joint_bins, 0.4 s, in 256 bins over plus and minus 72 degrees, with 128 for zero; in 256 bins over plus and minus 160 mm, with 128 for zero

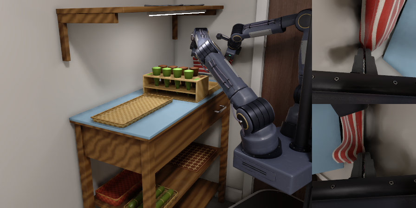R joints -73 25 -57 93 -42 55 6, 531 -172 136, 61 -40 -69, 28 -70 66, 2. L joints -17 55 33 42 -43 49 -112, 710 -101 137, 62 -47 -63, -24 65 -72, 2. Torso joints 265. Base. Camera -595 1133 412, 78 -55 -30, -59 -81 -2

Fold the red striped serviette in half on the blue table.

128 128 128 128 128 128 128 0 128 128 128 128 128 128 128 0 128 128 128 128
